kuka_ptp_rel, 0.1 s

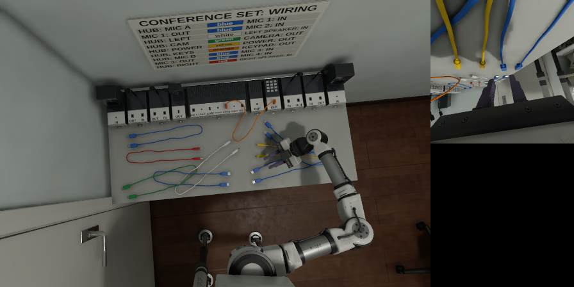R joints 78 87 -112 96 138 -85 64, 585 -113 57, -39 71 -59, -86 -51 -5, 31. Torso joints 674. Base. Camera 489 109 1319, 13 1 -99, 4 -100 0

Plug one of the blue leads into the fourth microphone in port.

PTP_REL {A1 -0.13, A2 -0.14, A3 -0.28, A4 -0.32, A5 0.24, A6 -0.09, A7 0.52}
